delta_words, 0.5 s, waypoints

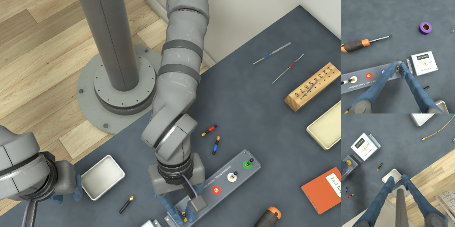R -208 664 93, 0 100 0, -99 0 -15, 22. L 28 741 55, 13 86 -49, -96 -1 -27, 6. Camera 821, 0 93 37, 100 0 0

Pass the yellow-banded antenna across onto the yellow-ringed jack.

R right 0 close 1 L up 4 away 1 tipaway 0 close 6
